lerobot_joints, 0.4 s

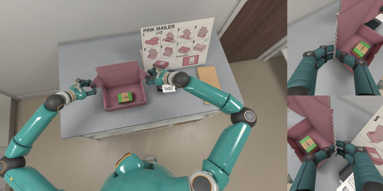R joints 76 70 -61 104 -94 44 -86, 573 -144 1030, 50 53 -69, 74 -67 2, 0, tips 0 -6 142, 12 7 144, -12 8 145. L joints 63 65 -43 105 -99 53 -87, 571 153 1032, 51 -54 -67, -73 -68 0, 0, tips 0 6 142, 12 -8 144, -12 -8 145. Torso joints 481. Base. Camera 203 -45 1852, 30 -7 -95, -18 -98 1
{"right_j1.pos": 75.6, "right_j2.pos": 69.6, "right_j3.pos": -60.8, "right_j4.pos": 103.9, "right_j5.pos": -93.7, "right_j6.pos": 44.0, "right_j7.pos": -85.9, "right_grip.pos": 0, "right_thumb_x.pos": 0.0, "right_thumb_y.pos": -6.3, "right_thumb_z.pos": 142.4, "right_index_x.pos": 11.5, "right_index_y.pos": 7.3, "right_index_z.pos": 144.2, "right_middle_x.pos": -11.5, "right_middle_y.pos": 7.9, "right_middle_z.pos": 144.7, "left_j1.pos": 63.1, "left_j2.pos": 65.4, "left_j3.pos": -43.0, "left_j4.pos": 104.5, "left_j5.pos": -98.9, "left_j6.pos": 52.7, "left_j7.pos": -87.3, "left_grip.pos": 0, "left_thumb_x.pos": 0.0, "left_thumb_y.pos": 5.8, "left_thumb_z.pos": 141.8, "left_index_x.pos": 11.5, "left_index_y.pos": -7.7, "left_index_z.pos": 144.2, "left_middle_x.pos": -11.5, "left_middle_y.pos": -8.5, "left_middle_z.pos": 144.5, "t1.pos": 480.8, "forward.pos": 0.0, "left.pos": 0.0, "turn_left.pos": 0.0}

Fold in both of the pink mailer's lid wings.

{"right_j1.pos": 75.5, "right_j2.pos": 65.7, "right_j3.pos": -59.9, "right_j4.pos": 114.8, "right_j5.pos": -120.8, "right_j6.pos": 53.3, "right_j7.pos": -49.0, "right_grip.pos": 0, "right_thumb_x.pos": 0.0, "right_thumb_y.pos": 3.6, "right_thumb_z.pos": 137.3, "right_index_x.pos": 11.5, "right_index_y.pos": -1.0, "right_index_z.pos": 141.0, "right_middle_x.pos": -11.5, "right_middle_y.pos": -1.8, "right_middle_z.pos": 140.8, "left_j1.pos": 64.5, "left_j2.pos": 61.3, "left_j3.pos": -45.3, "left_j4.pos": 115.5, "left_j5.pos": -122.8, "left_j6.pos": 61.4, "left_j7.pos": -53.7, "left_grip.pos": 0, "left_thumb_x.pos": 0.0, "left_thumb_y.pos": -5.4, "left_thumb_z.pos": 136.1, "left_index_x.pos": 11.5, "left_index_y.pos": 3.0, "left_index_z.pos": 139.4, "left_middle_x.pos": -11.5, "left_middle_y.pos": 2.3, "left_middle_z.pos": 140.1, "t1.pos": 481.2, "forward.pos": -0.2, "left.pos": 0.2, "turn_left.pos": 0.0}
